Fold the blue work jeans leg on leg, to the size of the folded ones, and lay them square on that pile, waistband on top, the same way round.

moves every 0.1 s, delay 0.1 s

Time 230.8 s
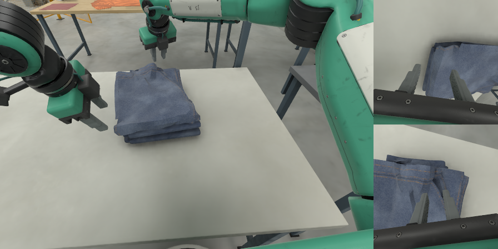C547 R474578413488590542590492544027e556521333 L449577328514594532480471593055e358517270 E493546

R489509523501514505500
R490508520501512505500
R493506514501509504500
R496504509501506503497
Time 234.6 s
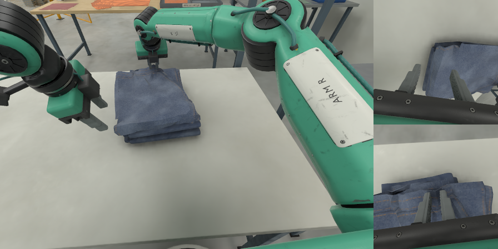C547 R466593424489588546598501522017e540533336 L449577328514594532480471593055e358517270 E493546

R501505499
R501505498
R501505498
R501505499
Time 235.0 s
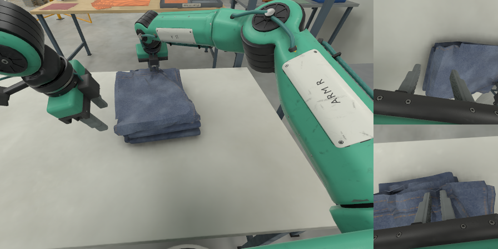C547 R466596424489588546598501522017e540534336 L449577328514594532480471593055e358517270 E493546

R501505499
R501505499
R501505499
R501505499
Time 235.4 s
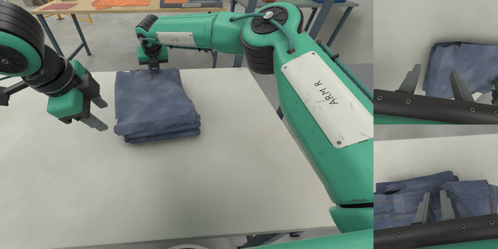C547 R466598424489588546598501522017e540535336 L449577328514594532480471593055e358517270 E493546

R501506499
R501506499
R501507499
R501499499
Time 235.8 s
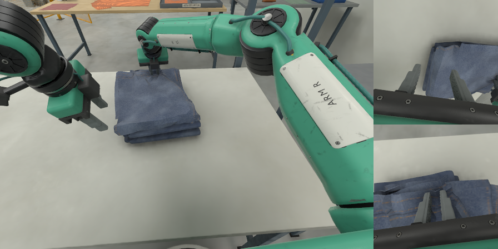C547 R466600424489588547598501522017e540536337 L449577328514594532480471593055e358517270 E493546

hold
R501500499
hold
hold
hold
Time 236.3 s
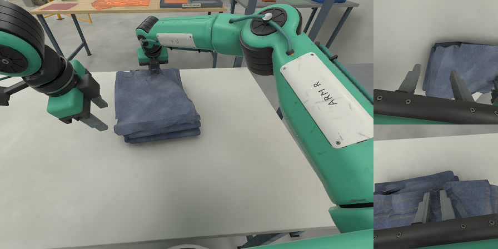C547 R466599424489588546598501522017e540536337 L449577328514594532480471593055e358517270 E493546

R503501499499500499500
R505501500499499499500
R506501501499499499497
R507501501500500500509
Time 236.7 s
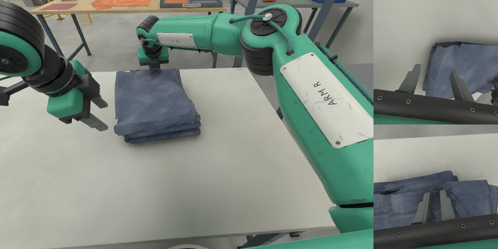C547 R467599424489588545597500522017e541536337 L449577328514594532480471593055e358517270 E493546

R507501501
R506501502
R506501502
R506501502
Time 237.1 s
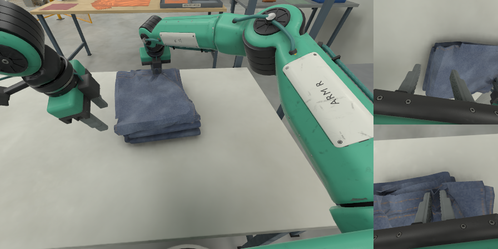C547 R469599425489588545597501522016e542536337 L449577328514594532480471593055e358517270 E493546

R507501502500500499500
R507501502
hold
R504499501
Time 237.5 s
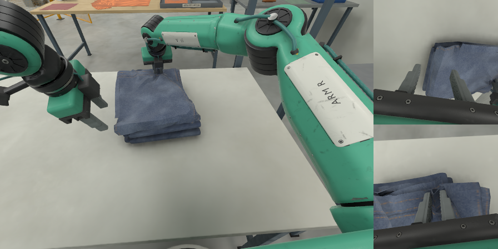C547 R470599426489589545597500522016e543536337 L449577328514594532480471593055e358517270 E493546

R503494500
R503490499
R502491499
hold
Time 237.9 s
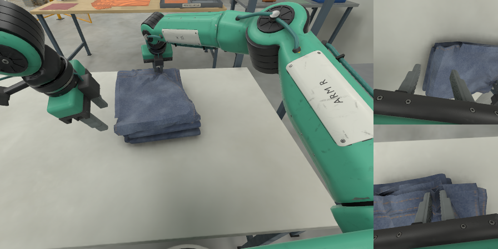C547 R471597425490589545597500522016e543535337 L449577328514594532480471593055e358517270 E493546

hold
hold
R503493498500500500504
R504486496500500500511
R505478493
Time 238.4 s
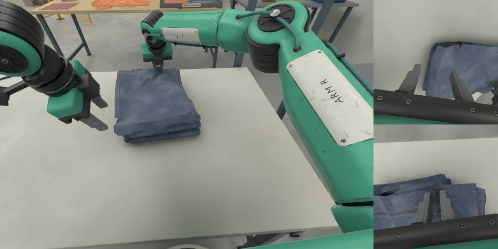C547 R471596425490589545597500522016e543535337 L449577328514594532480471593055e358517270 E493546

R507473490499500500512
R511469485
R516470480498499499510
R522473477497498499500
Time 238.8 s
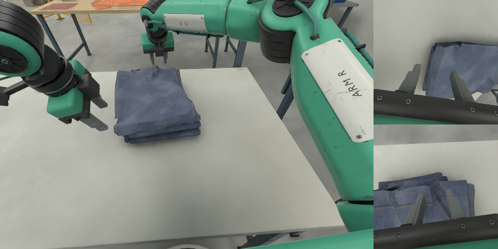C547 R473586421490589544597500522039e548528335 L449577328514594532480471593055e358517270 E493546

R525477475496497498508
R528480474496496498500
R529483473496496497509
R530485473497496497500e530483490
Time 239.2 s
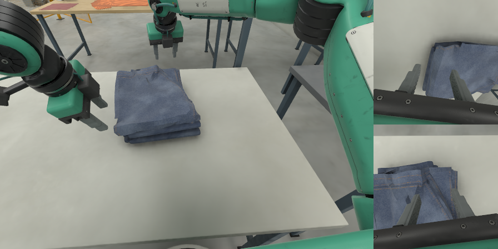C547 R483576412491591540597499526057e561518332 L449577328514594532480471593055e358517270 E493546

R530485473497495497508
R530486473496495497500
R531487473495495497507
R531488473495495497500
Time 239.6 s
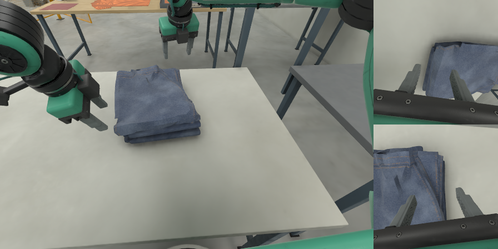C547 R496570399492593535594496533081e577510326 L449577328514594532480471593055e358517270 E493546

R531488472496495497508
R531489472495495497500
R531489472495495497508
R530490472495495497500
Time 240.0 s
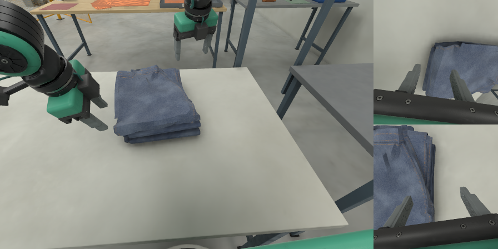C547 R507565389493595529592494539089e588508321 L449577328514594532480471593055e358517270 E493546

R530490471495495497506e526496486
R531490472494494497500e526497485
R531491472494494497505e525499486
R528493475494495498500
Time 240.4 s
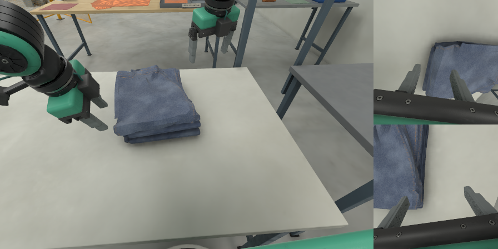C547 R519562378495597522588494547103e600506315 L449577328514594532480471593055e358517270 E493546

R524494478495496498500
R518495483496497498500
R513497487497497499500
R507499493
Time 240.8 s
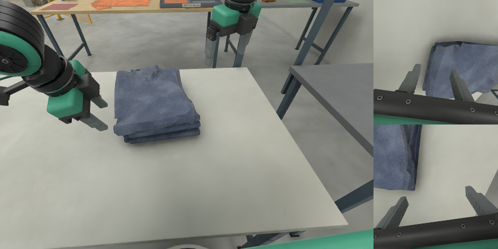C547 R529559369496599515585495553108e608507310 L449577329514594532480471593055e357517270 E493546

R503499497
hold
hold
hold
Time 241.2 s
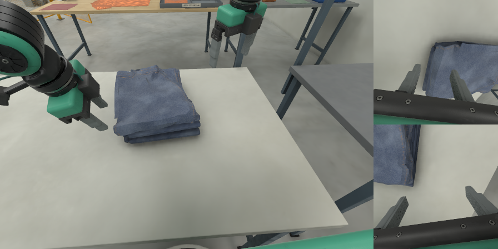C547 R530559367496599514584496554108e610507309 L449577329514594532480471593055e357517270 E493546

hold
R500500499
R499500499
hold
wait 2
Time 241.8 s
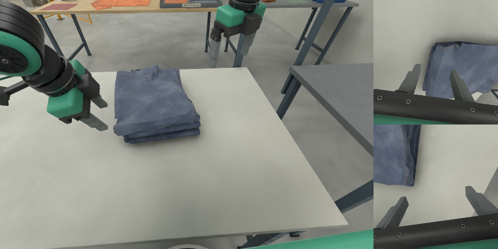C547 R530559367496599514584496554108e610507309 L449577329514594532480471593055e358517270 E493546

L497497498500500500504
L493495496499499499512
L488491494
L484489494498500500510
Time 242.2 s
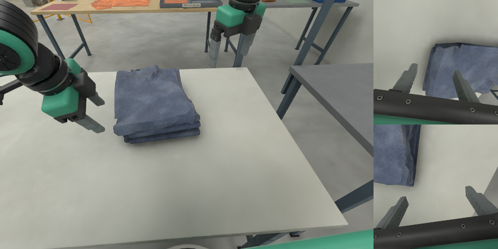C547 R530559367496599514584496554108e610507309 L447576328514594531479472594067e356517269 E493546

L481487492497500500500
L478486491496500499511
L477485491496500499500
L477484491496500499511e489508481
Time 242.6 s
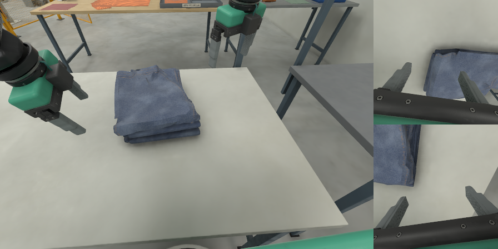C547 R530559367496599514584496554108e610507309 L438570325515595527479476595088e351521262 E493546

L477484491497500499500e491507481
L478485491497500500508
L479486492497500500500
L483488493497500500503
